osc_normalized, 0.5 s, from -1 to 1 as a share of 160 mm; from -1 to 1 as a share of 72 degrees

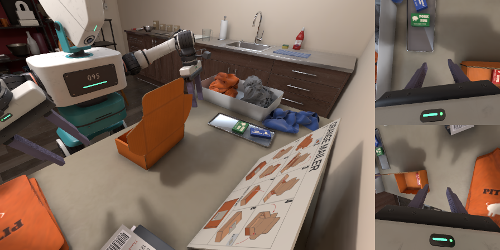R 475 -217 198, -2 42 -91, -13 -90 -42, 60. L 458 308 135, 23 9 -97, 30 -95 -2, 69. Base. Camera 891 -269 495, -53 63 -57, 75 66 2

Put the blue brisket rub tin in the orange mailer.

[0.000, 0.000, 0.000, 0.000, 0.000, 0.000, 0.06, 0.634, 0.339, -0.048, 0.020, -0.069, 0.046, -0.15, 0.000, 0.000, 0.000]
